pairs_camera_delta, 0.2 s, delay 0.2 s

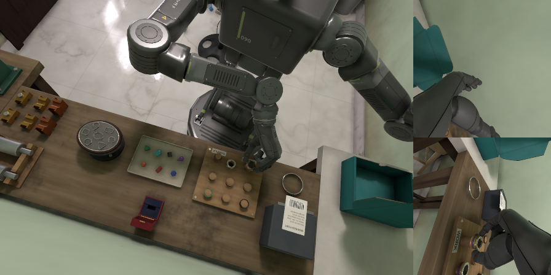R 137 79 666, -49 69 53, 72 66 -20, 18, tips 15 23 125, 15 69 126, 6 43 69, -10 41 61, -22 40 55. L 394 1 372, -85 39 -35, -39 -92 -7, 96, tips 15 12 123, 21 -106 124, 4 -106 125, -13 -107 122, -28 -104 102. Camera 685, 9 -38 -92

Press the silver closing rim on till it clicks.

R: position x=-5 y=-1 z=+4 rotation rx=+0.9 ry=+1.0 rz=-0.3 grip=+29 thumb thumb_x=+0 thumb_y=-19 thumb_z=+0 index index_x=-1 index_y=+19 index_z=+0 middle middle_x=+0 middle_y=+0 middle_z=+5 ring ring_x=+0 ring_y=-1 ring_z=+3 little little_x=+0 little_y=+0 little_z=+2 | L: position x=+0 y=+0 z=+0
